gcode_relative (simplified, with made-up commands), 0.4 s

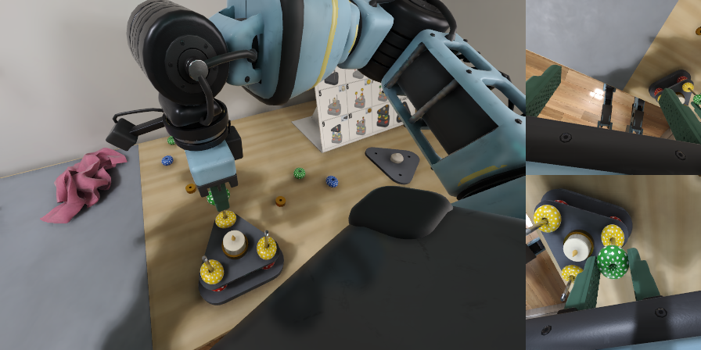R 407 -112 161, 0 0 -100, 97 -25 0, 32. L 515 185 388, 0 0 -100, 0 -100 0, 110. Base. Head -38 48. Camera 206 -48 430, 53 -41 -75, -61 -79 0

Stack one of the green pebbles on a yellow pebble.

T1 G91 G1 X0.2 Y-0.4 Z-22.5 A0.0 B0.0 C0.0 S0.4
